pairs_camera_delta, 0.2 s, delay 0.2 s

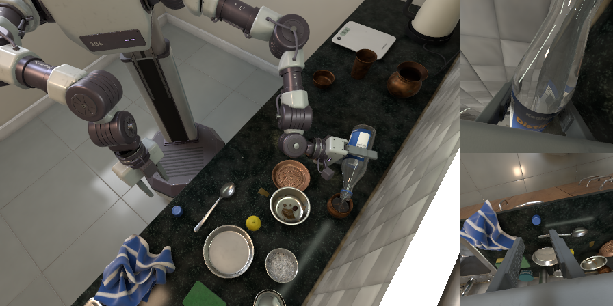R -195 90 714, 20 62 76, 61 -69 40, 48. L 400 20 769, 98 20 6, -13 34 93, 63. Camera 791, -8 -50 -86

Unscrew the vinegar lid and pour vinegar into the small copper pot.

R: position x=+0 y=+0 z=+0 | L: position x=+0 y=+5 z=+9 rotation rx=-5.0 ry=-1.7 rz=+1.4 grip=-10
